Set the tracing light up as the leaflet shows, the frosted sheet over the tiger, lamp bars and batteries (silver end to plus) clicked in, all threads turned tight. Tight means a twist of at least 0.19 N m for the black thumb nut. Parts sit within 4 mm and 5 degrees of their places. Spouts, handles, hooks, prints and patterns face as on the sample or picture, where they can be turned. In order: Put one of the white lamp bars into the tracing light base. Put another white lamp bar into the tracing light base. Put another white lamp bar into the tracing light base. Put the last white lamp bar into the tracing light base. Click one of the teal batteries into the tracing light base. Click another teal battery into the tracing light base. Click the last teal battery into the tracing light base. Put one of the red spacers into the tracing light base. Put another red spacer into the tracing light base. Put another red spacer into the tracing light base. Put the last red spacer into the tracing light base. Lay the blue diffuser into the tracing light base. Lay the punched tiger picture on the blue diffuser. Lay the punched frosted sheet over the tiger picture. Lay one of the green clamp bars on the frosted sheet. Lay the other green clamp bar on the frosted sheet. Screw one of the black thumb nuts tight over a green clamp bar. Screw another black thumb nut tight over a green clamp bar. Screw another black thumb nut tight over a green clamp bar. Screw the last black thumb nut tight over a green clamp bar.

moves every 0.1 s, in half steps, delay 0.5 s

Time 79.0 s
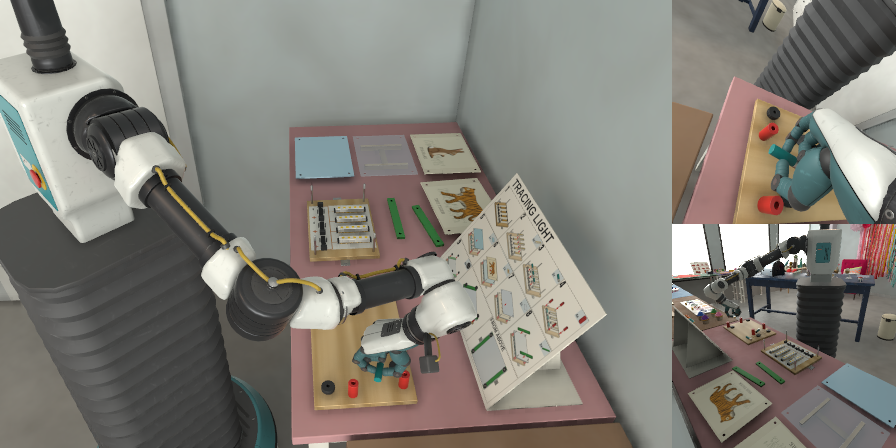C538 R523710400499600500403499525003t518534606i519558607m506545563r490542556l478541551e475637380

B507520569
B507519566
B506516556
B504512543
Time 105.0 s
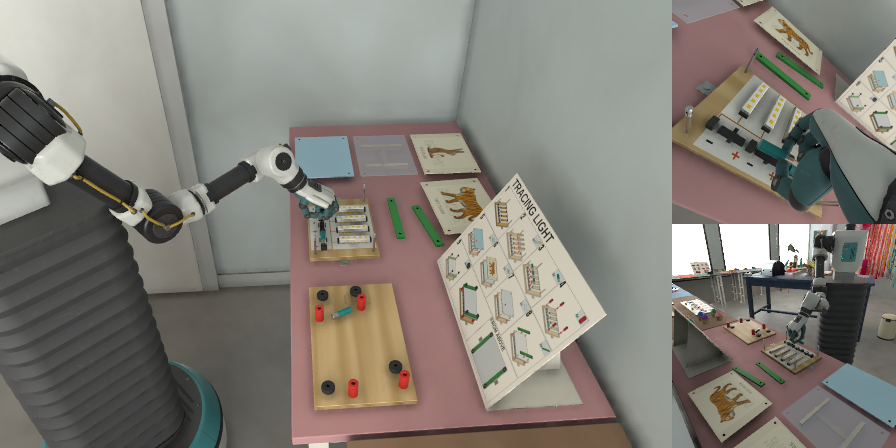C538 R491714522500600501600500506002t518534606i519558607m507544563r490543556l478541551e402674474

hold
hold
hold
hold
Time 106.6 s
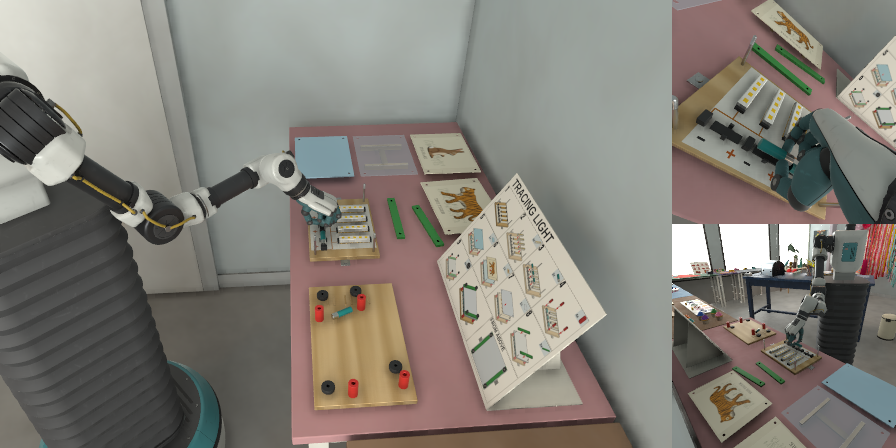C538 R493718522499600501600501505003t518534606i519558607m507545563r490543556l478541551e403673473

R498506501
R497504499
R496502500
hold
hold
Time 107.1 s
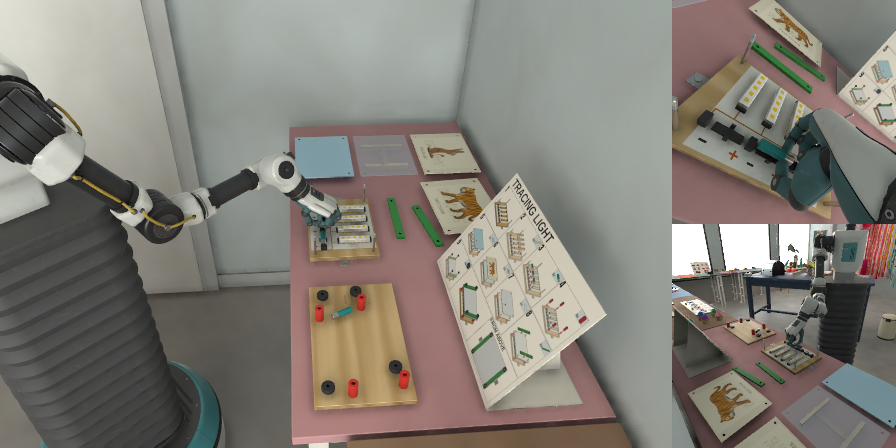C538 R493720522500600502600500503003t518534606i519558607m507545563r490543556l478541551e403673474

hold
Rt500502499i500497499
R497496499t500500501i500499500
Rt500498500i500502500
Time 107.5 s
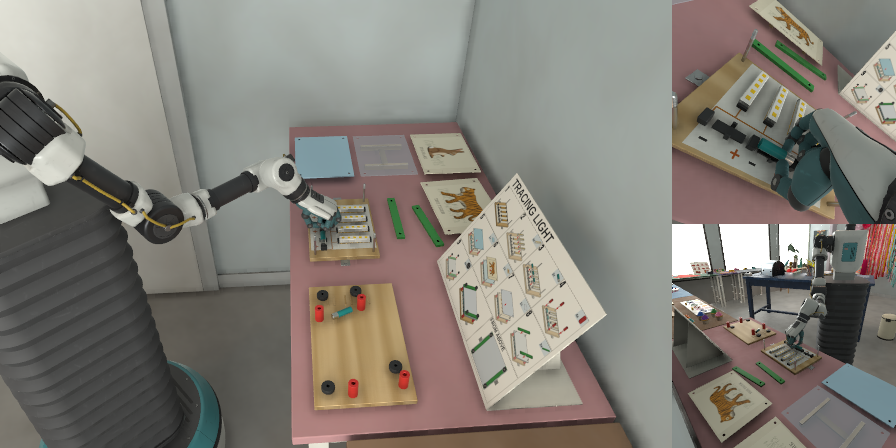C538 R493722522500600502600500503003t518534606i519558607m507545563r490543556l478541551e403673474

R497494499t500495501i500504500
R498482501t500495499i500504499
R501466502t500497500i500503500
R513466516497500499500i500503500m500499504r500499502l500499502
R526478526i499502501m500498507r500498506l500498505
R523494523m500498507r500499505
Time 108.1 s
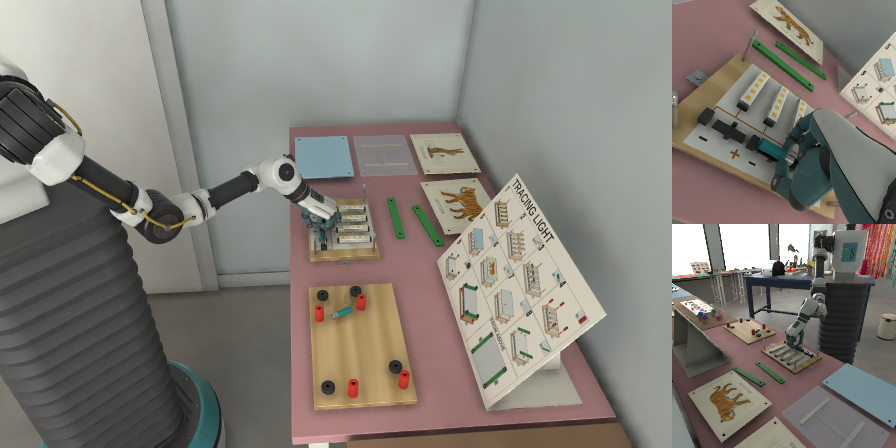C538 R493722522500600502600500503004t518533606i519559608m507545563r490543556l478541551e403673474

R510506509m500499507r500499503
R498516501r500500502l500500502
R497516499m500501503r500500502
R496520500r500500502l501500502
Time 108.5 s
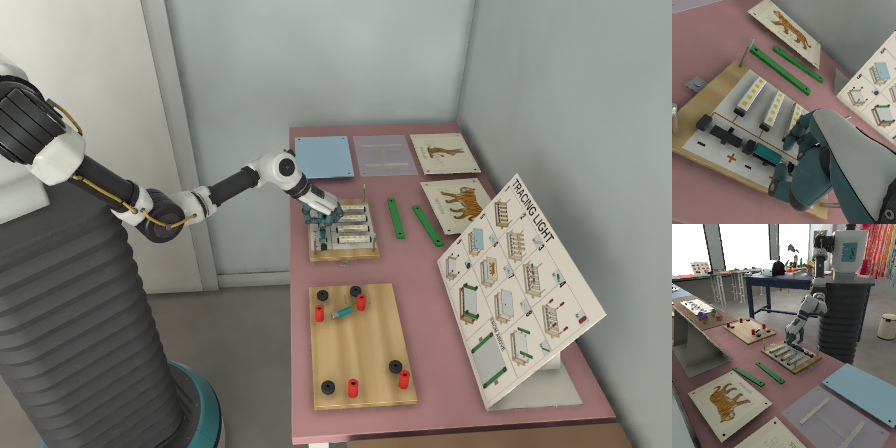C538 R495717524500600501600500503010t518529606i519564607m507545565r490542557l478541552e406671477

R496522500t500499502r500500502
R496522500498500501500t500498503r500500502
R495520498t500496504l500500501
Rt500495505r500499501
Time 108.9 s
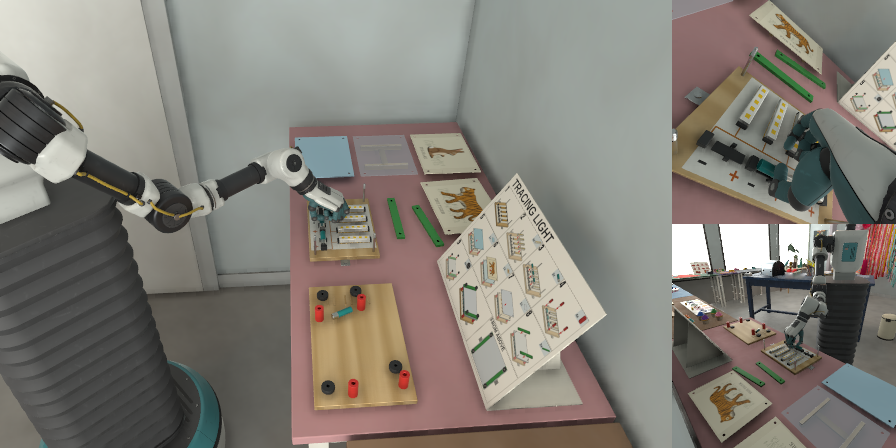C538 R498718526500600500600500503010t518529605i518565608m507543572r490541562l478539556e408669478

Rt500495505r500499501
R492512497t500494505
R492510497
R492502497t500493505
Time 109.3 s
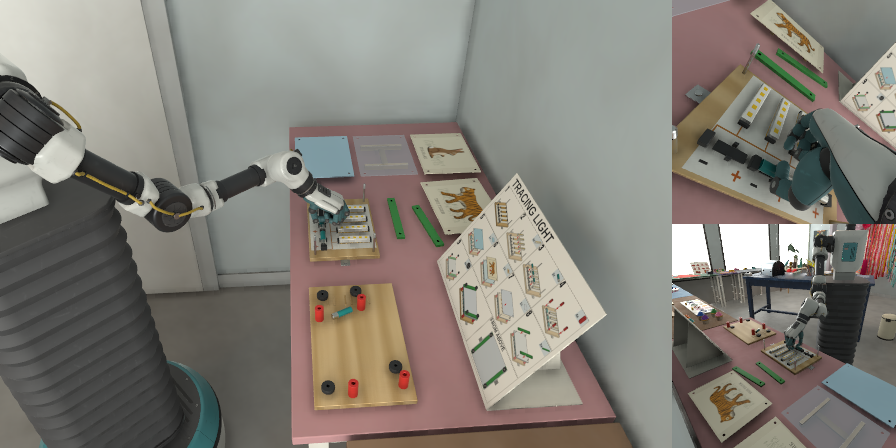C538 R498720526500600500600500503008t517532604i518565608m507544574r490541565l479539558e408669478

R492492497t500493505
R490484498t500492505
R491478499t499493503
R493480499
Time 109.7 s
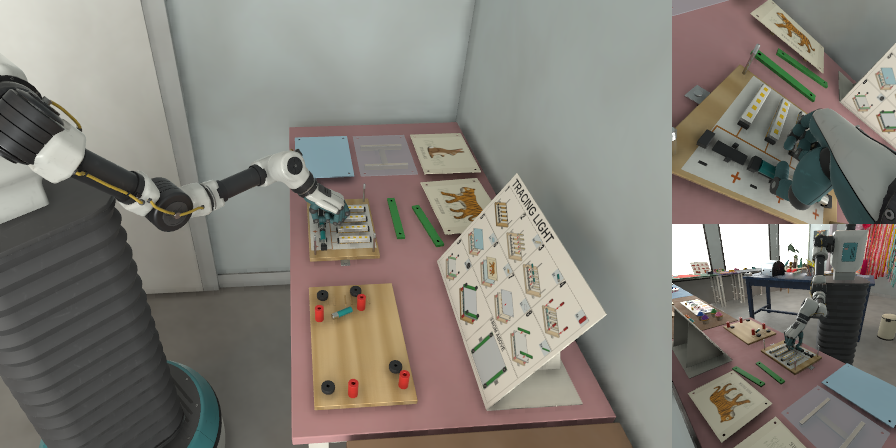C538 R498720526500600500600500503008t517531605i518565608m507544574r490540566l478539559e408668478

Rt500503498
Rt500505497m500500501
Rt500505497
hold
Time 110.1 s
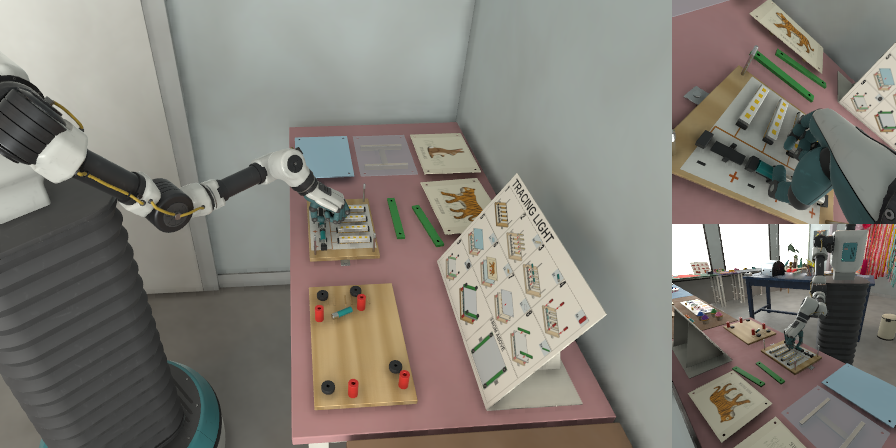C538 R498719526499600500600501503014t518526610i518565608m507544574r490540566l478539559e408669478

Rt500501499
R498492501t500499499i499501500
R497476499
R499456492500504500500i500501500
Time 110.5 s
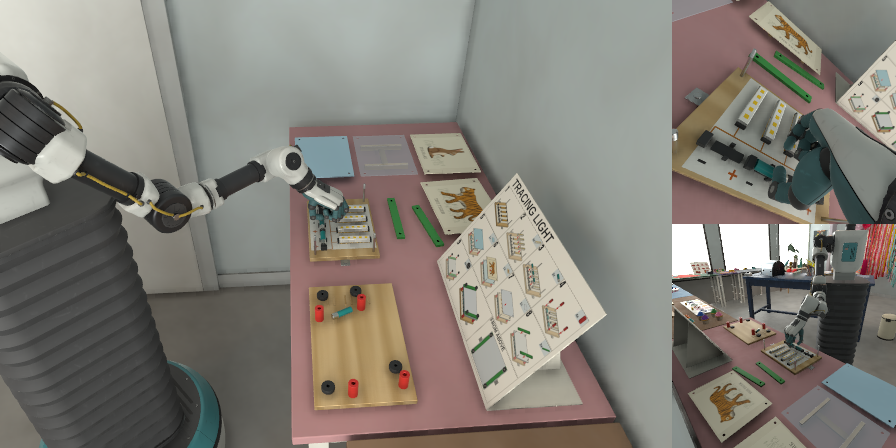C538 R497717526500600500600500503012t517527608i518565608m507544574r490540566l478539559e407669478

R501444471500512500500
R505446448500522500500
R507466423500530500500
R509488407500536500500
R510506398498540501500
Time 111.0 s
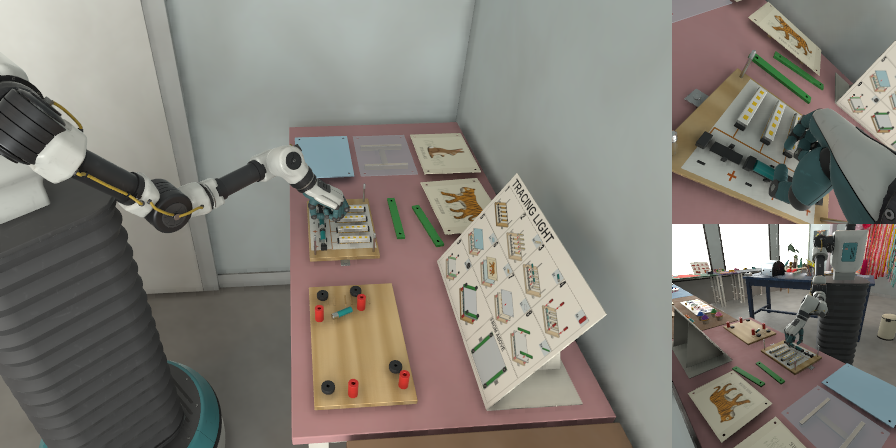C538 R498715526500600500600500503012t517528606i517565608m507544574r490540566l478539559e408669478

R510510398498542501500
R511512400500542500500
R510514398499542498500
R510512398499542498500
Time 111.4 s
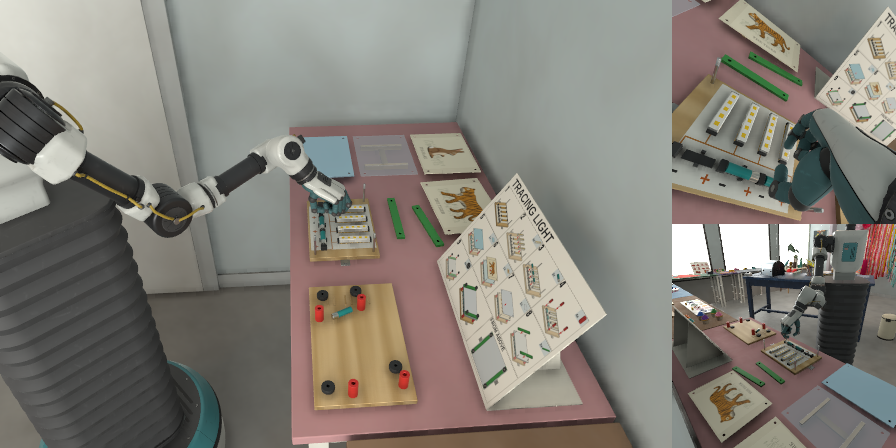C538 R499707514500600500599500487012t517528606i518566608m507544574r490540566l478539559e409672472

R509512397498542501500
R510512398498542501500
R511512400500542500500
R510512398500542500500
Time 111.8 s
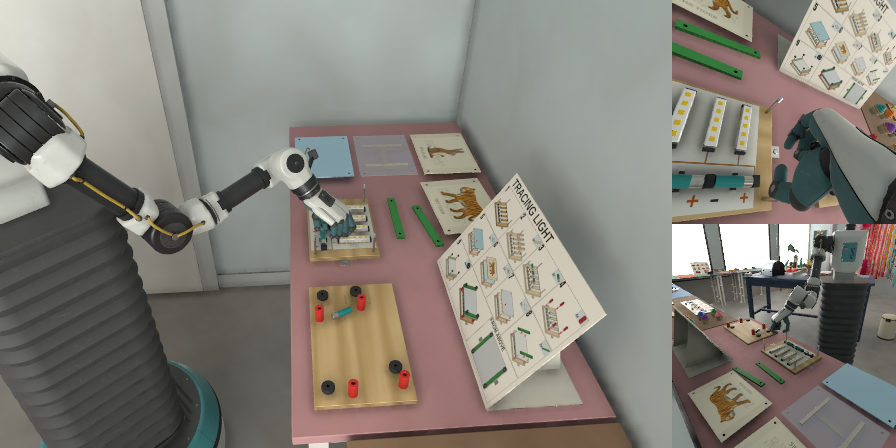C538 R501709495500600500592501460012t517528606i518566608m507544574r490540566l478539559e411674461

R511512400500540500500
R509510406498538501500
R507510417498534501500
R505514438500526500500
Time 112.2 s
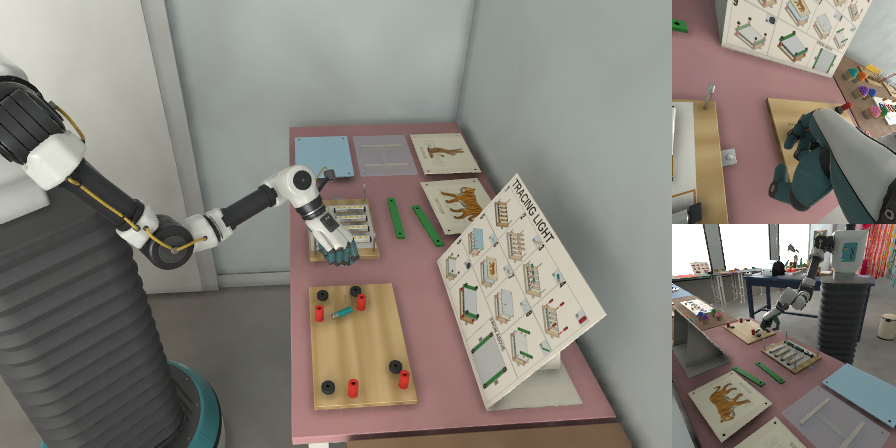C538 R504712474500600500577500436012t517528606i518566608m507544574r490540566l478539559e415674450

R503516460500516500500
R501510482500508500500
hold
hold
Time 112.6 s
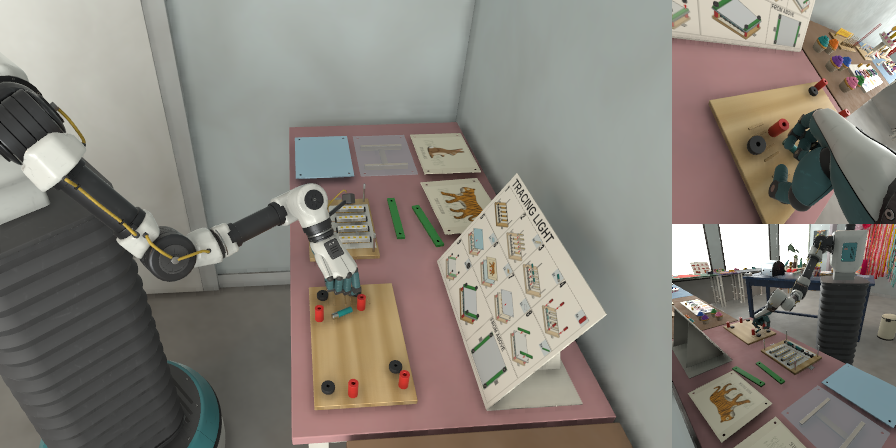C538 R506715457500600500559500419012t517528606i518566608m507544574r490540566l478539559e418672443

R496496502
hold
hold
hold
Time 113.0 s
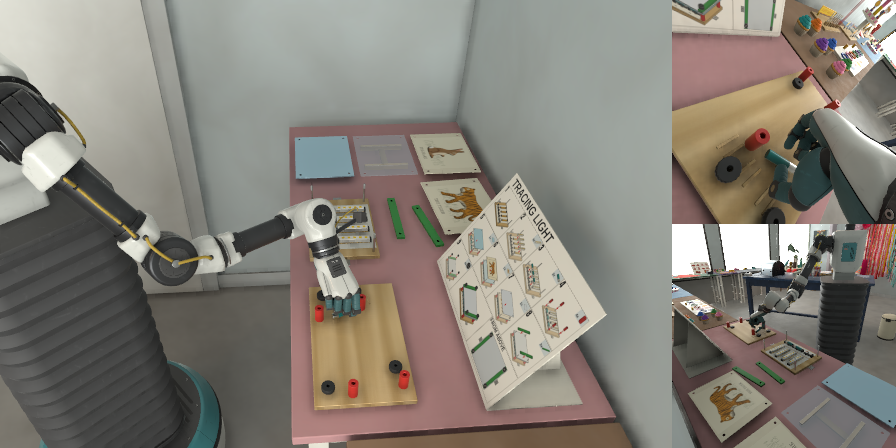C538 R507718448499600500548501412012t517528606i518566608m507544574r490540566l478539559e420671439

R497502499499498498500
R497508499
R497518499
R497522499
R497520499
R498512501
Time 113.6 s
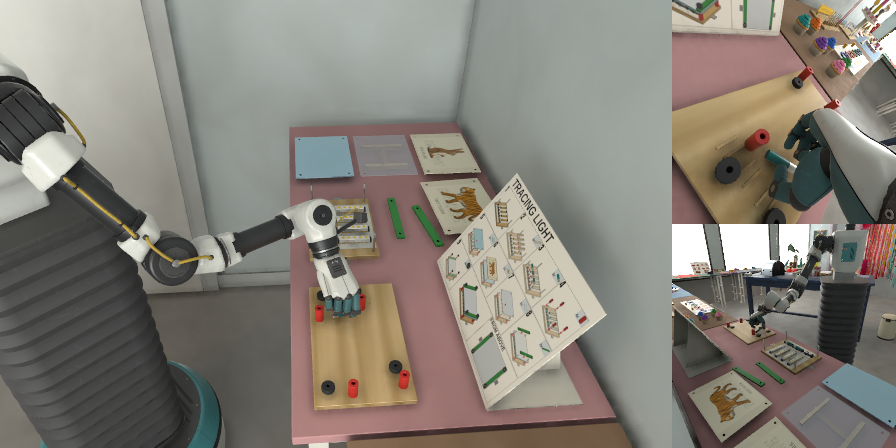C538 R507718448500600500548500412012t517528606i518566608m507544574r490540566l478539559e420671438

R498504501
hold
hold
hold
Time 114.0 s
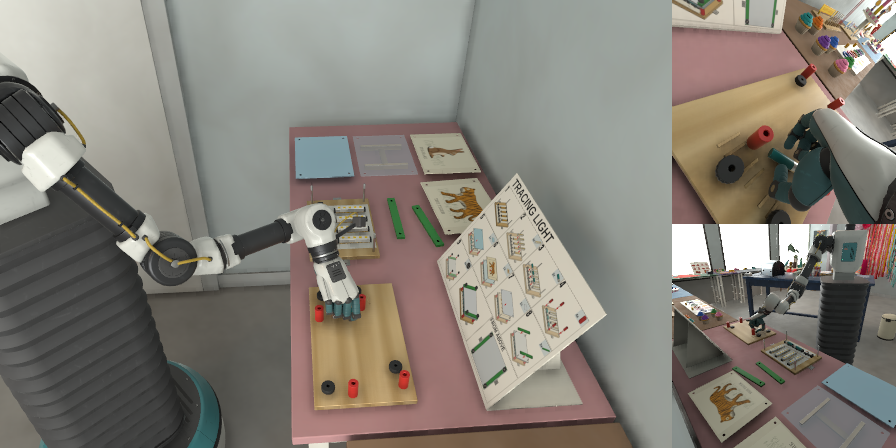C538 R507722447500600500548500413012t517528606i518566608m507544574r490540566l478539559e419671439

hold
R498500501
Ri499501500
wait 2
Rt500505501i500496501
hold
Rt500504500
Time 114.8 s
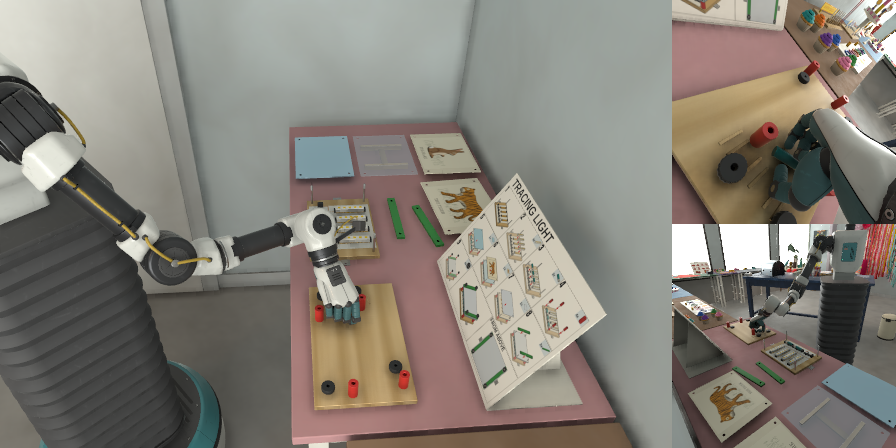C538 R507724447500600500548500412012t517528606i517566607m507544574r490540566l478539559e419671440

Rt500502500i500495500
Ri500495500
Rt500498500i500495500
Rt500496500i500495500
Ri500495500
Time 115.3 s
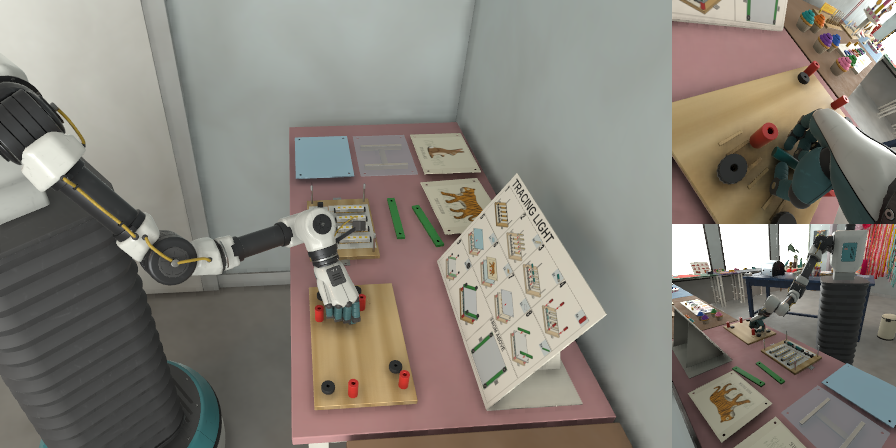C538 R507724447501600500548500412007t517532607i518563608m507544574r490540566l478539559e419671440

Ri500495500
Ri501495500
Ri501495500
Rt500501500i500499500
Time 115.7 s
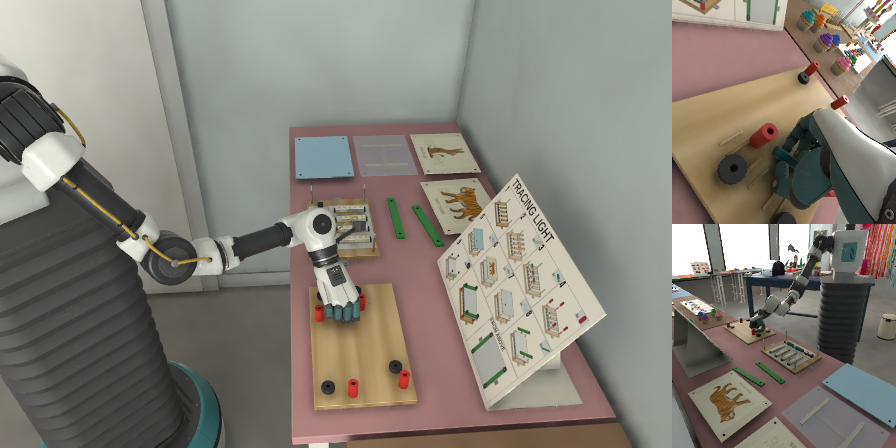C538 R507724447501600500548500412006t517531607i518559608m507544574r490540566l478539559e419671440

Rt500504498i500498498m500500499
Rt501506497i501496497m500500497r500500497l501500498
R496500502t501506497i501495497
Ri501494498m500500497r500500497l501500497
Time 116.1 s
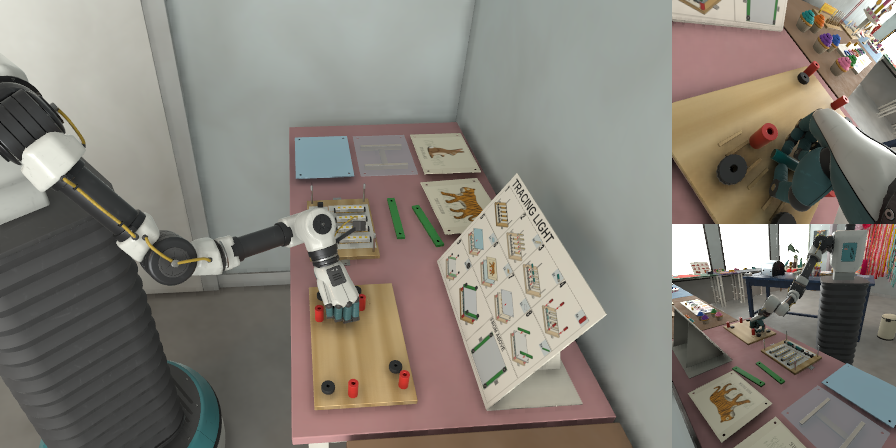C538 R507724447501600500548499412006t517529607i519556608m507544574r490540566l478539559e419671440

Rt500503499m500500497r500500497
Rm500500497r500500497l500500498
Rm500500497r500500497l500500498
R496496502
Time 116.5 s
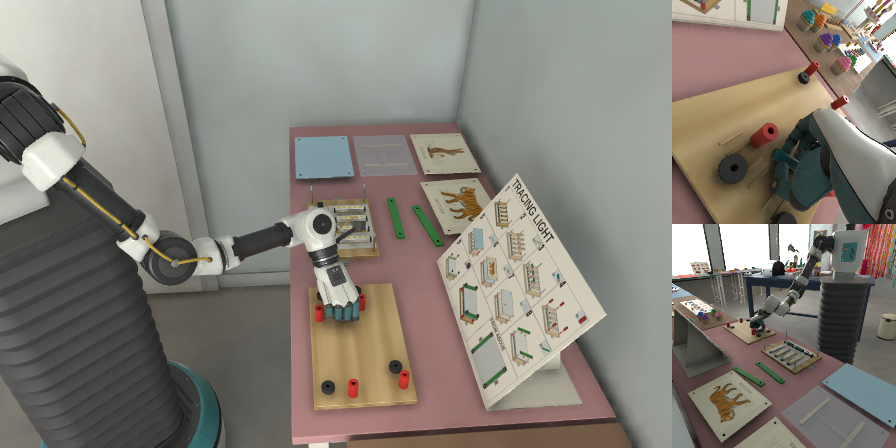C538 R507724447500600500548500412003t518532606i519556608m507544572r490540564l479539558e419671440

R496482502i501493497m500500497r500501497l500501498
R496462500
R498438501m500500497l500501498
R497422503500498500500
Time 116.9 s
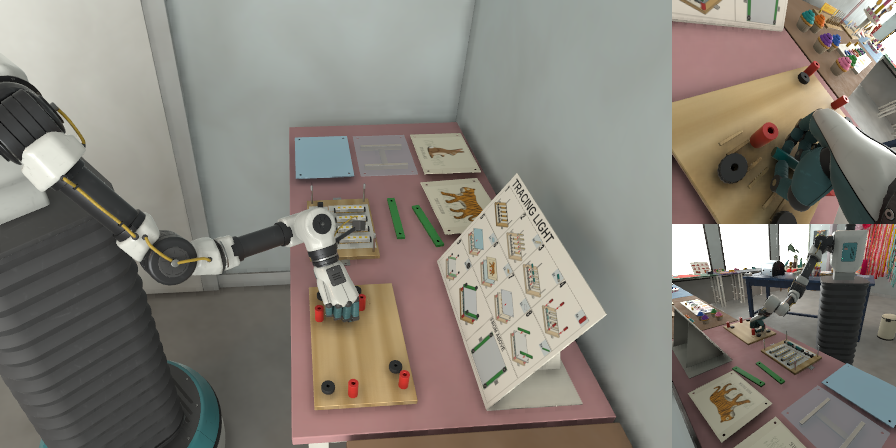C538 R507724447501600500548500413002t518533607i519556608m507544569r490540560l479539555e419671440

R494416526500492500500m500501497r499501499l500501498
R489420552500482500500
R484450587500472500500
R479482606500464500500t499502498r500501499
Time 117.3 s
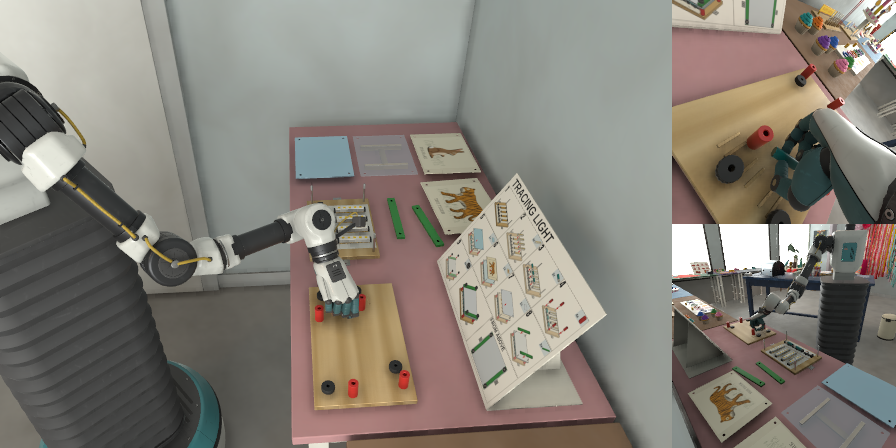C538 R507718448500600500548500412002t518533607i518557609m507544566r490541558l479540553e419671438

R477506618500462500500
R479514617500460500500
R479516617500460500500
R476518616500460500500
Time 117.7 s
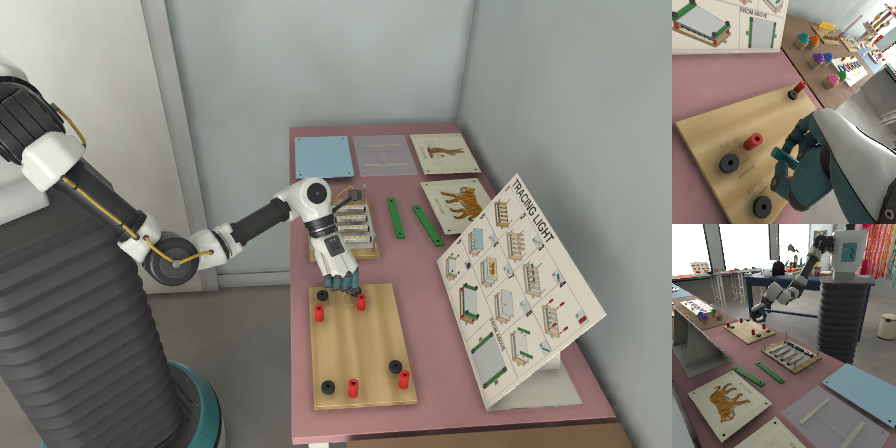C538 R506704456501600500557500418003t518533607i518557609m507545563r490542557l478541551e420671441

R478514615499462498500
R476516616500460500500
R477514618502460499500
R476516616502460499500
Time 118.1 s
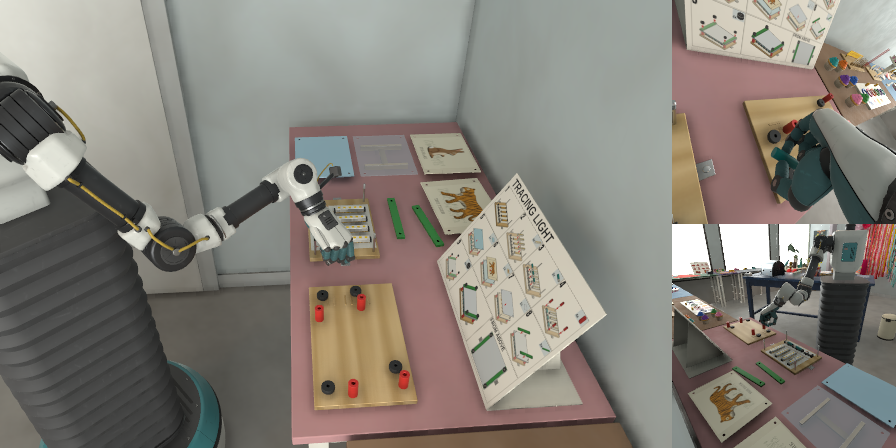C538 R502707479500600500577500436003t518533607i518557609m507545563r490542556l478541551e414674455

R478514615502462499500
R477516613500462500500
R479514612500462500500
R478514609502462499500
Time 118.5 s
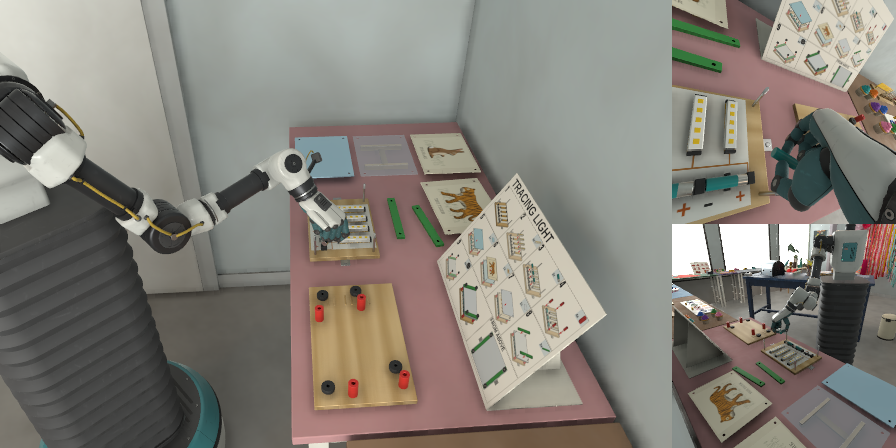C538 R498710502500600499591500459003t518533607i518557609m507545563r490542556l478541551e408673469

R480512599502466499500
R482512583502472499500
R488514559502480499500
R492516538502486499500
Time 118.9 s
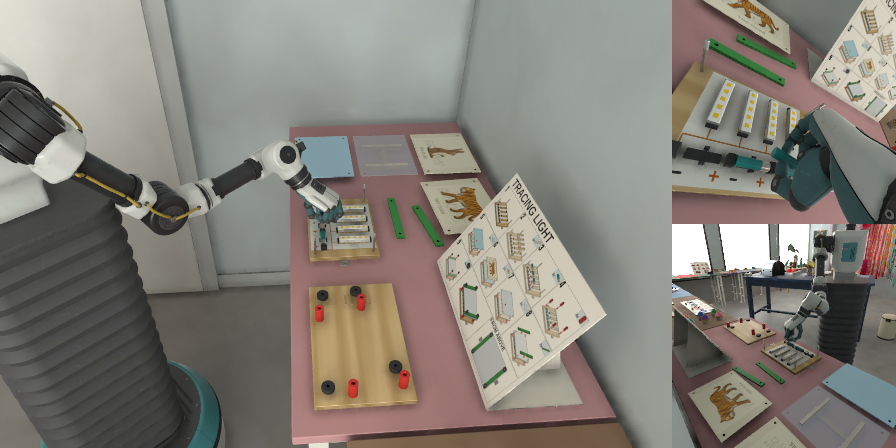C538 R494714524500600499599500484003t518533607i518557609m507545563r490542556l478541551e405669481

R494512518
hold
Ri502492495r500501500
hold
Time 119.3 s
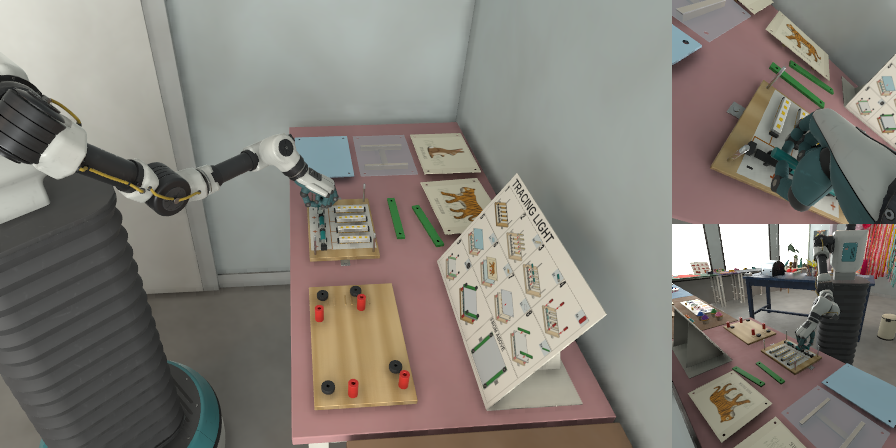C538 R491717540500600500600500502003t518533607i518557609m507545563r490542556l478541551e405665487

hold
R501494502500502500500
R505494502500504500500
R505500502500504500500
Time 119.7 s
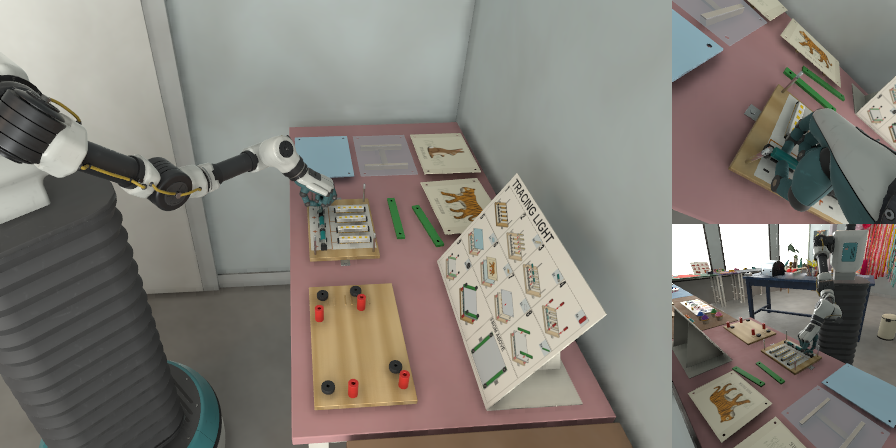C538 R491719544500600500600500507003t518533607i518556609m507545563r490542556l478541551e406663489

R501510502
R498512501
R497508499
hold
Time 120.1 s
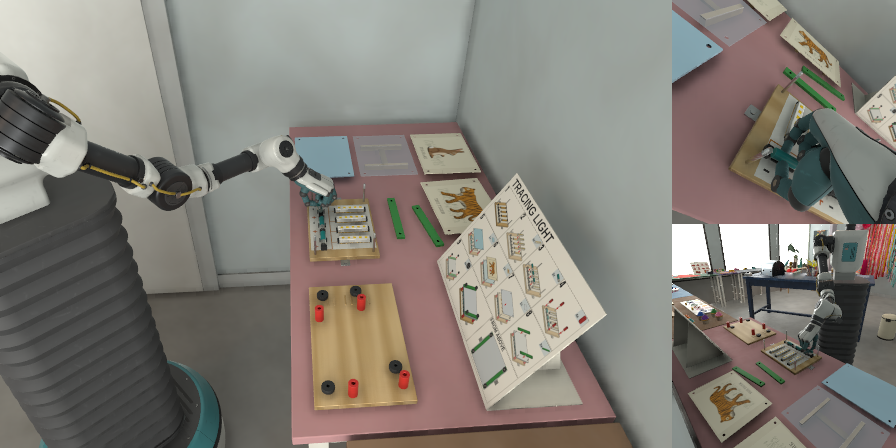C538 R491719544500600500600500505003t517533607i519556608m507545563r490543556l478541551e406662490

hold
hold
R496490500
R496482500
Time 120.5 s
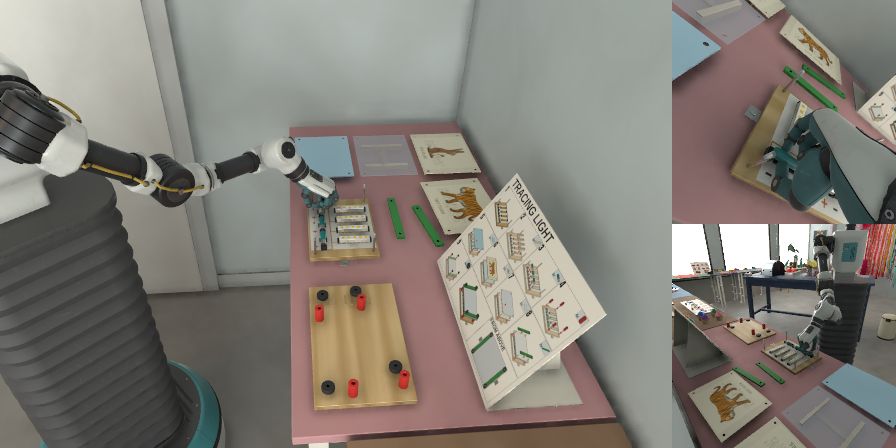C538 R492721544500600500600500504003t517533606i519556608m507545563r490543556l478541551e407661490

R496482500
hold
hold
hold
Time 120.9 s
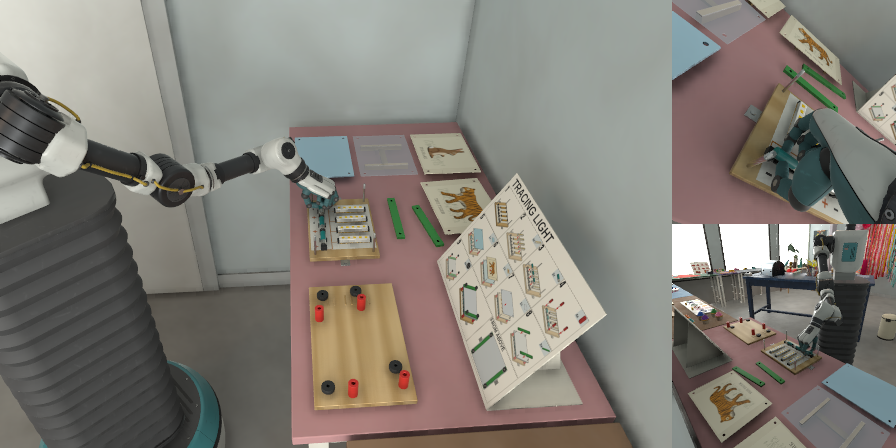C538 R492721544500600501600500504003t517533606i519556608m507545563r490543556l478541551e407661490

hold
R498496501
R499496498500502500500
R500496494502504499500
R499500492
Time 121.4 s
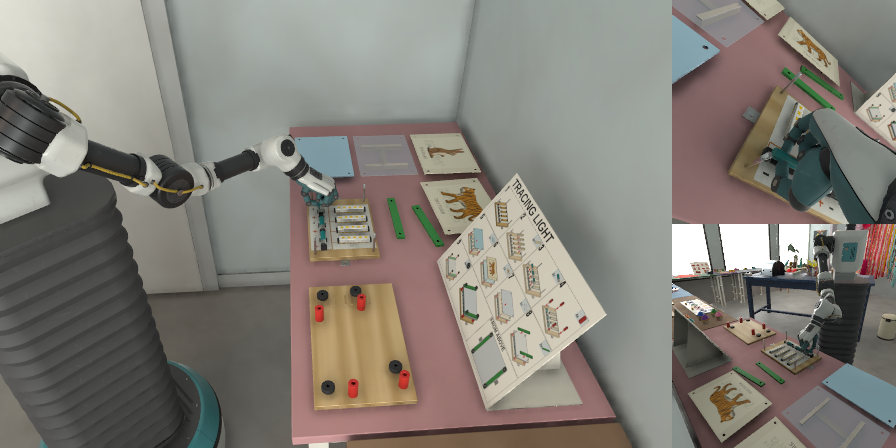C538 R492719544500600500600500505003t517533606i519556608m507545563r490543556l478541551e407661490

R498506494
R497508499
R498508501
R498504501
R498502501
hold
